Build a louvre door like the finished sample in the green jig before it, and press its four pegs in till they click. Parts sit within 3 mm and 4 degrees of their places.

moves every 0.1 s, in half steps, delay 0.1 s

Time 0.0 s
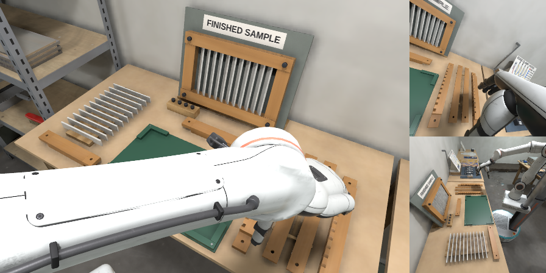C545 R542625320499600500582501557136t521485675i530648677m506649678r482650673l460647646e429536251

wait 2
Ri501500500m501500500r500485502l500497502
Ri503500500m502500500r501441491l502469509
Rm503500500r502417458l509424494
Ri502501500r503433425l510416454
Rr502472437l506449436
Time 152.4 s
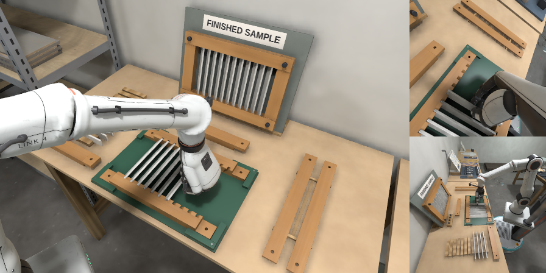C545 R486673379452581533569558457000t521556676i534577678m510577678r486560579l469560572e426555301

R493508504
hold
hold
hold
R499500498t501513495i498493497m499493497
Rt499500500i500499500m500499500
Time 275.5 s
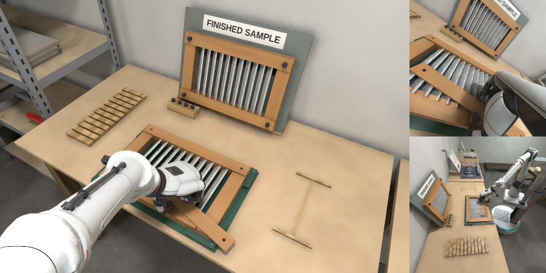C545 R481674358499600498569502572018t524538654i524592656m509562597r486557586l470557578e462554244

R502478499
R501474497m500501497r500501497l500501498
R499472498
R499476498t501505499r499502498
R501484497
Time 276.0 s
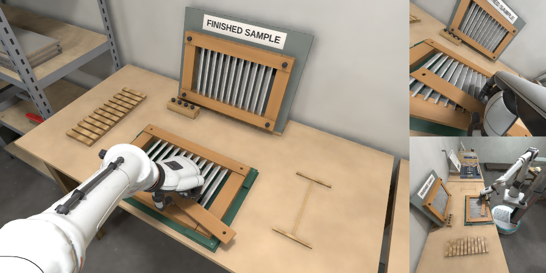C545 R481668358499600498569502572019t524538654i524592656m509563592r486559582l469559574e462553240

R502490499
R502494499
hold
hold
hold
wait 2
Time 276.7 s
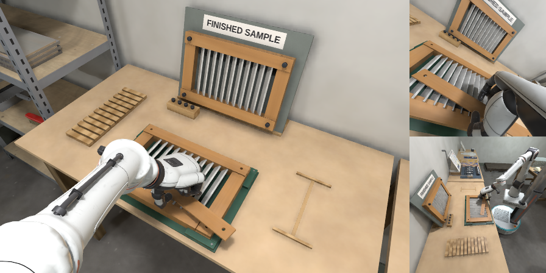C545 R481667358499600498569502572018t524538655i524593657m509563592r485560581l469559574e462553240

hold
R497492499500498500500
R491486500500496500500
R478482500500490500500
R461484502500484500500
R445490503503478501500
R437498505503476501500
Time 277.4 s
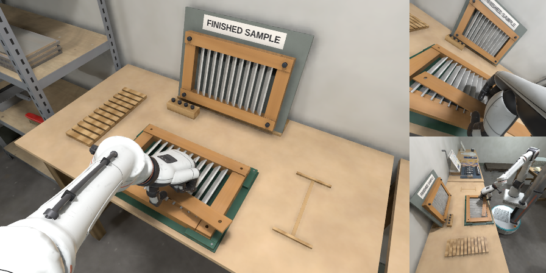C545 R474664359500600498562502578018t524538655i524593657m509563592r485560581l469559574e461552237

R445506503501478502500
R461512502501484502500i500497499
R479514499501490502500t500501500i500498500
R493512499t500499501i500500501m500499514r500497513l501497511
R499506498t500503501i500497501
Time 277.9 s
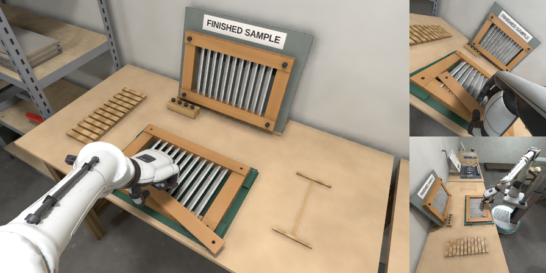C545 R464666360500600499549501587011t525543654i525588655m509563592r485559582l469559575e461553238

Rt500504501
Rt500505500i501495500
Rt500504500i501495500
Rt500503500i501495500
Rt500503500i500495500
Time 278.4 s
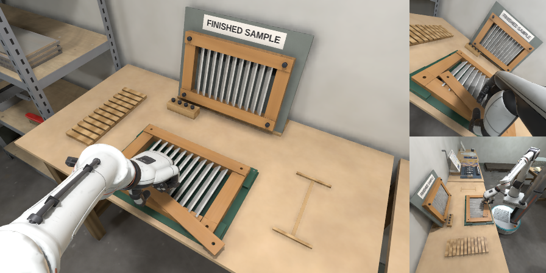C545 R463667360500600499549501587003t525548655i526583657m509562605r485557594l470556585e461553238

Rt500503500i500495500
Rt500504500i500495500
Rt500504500i501495500
Rt500504500i501496500
Rt499504500i500497500
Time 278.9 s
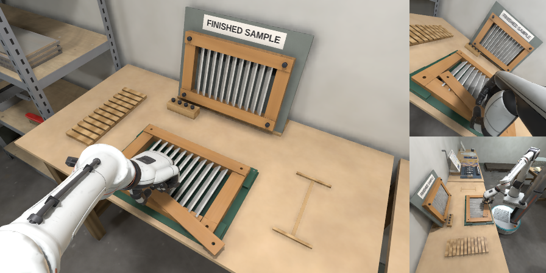C545 R463667360500600499549501587000t525553655i527576657m509562605r485557594l470556585e461553238

Rt500504500
Rt500505500
Rt500501499i500497499m500500499r500500499l500500499
R501494497t500502498i500496498m500500497r500501496l500500497
R501486497i501496498m500500495r500500496l501500496
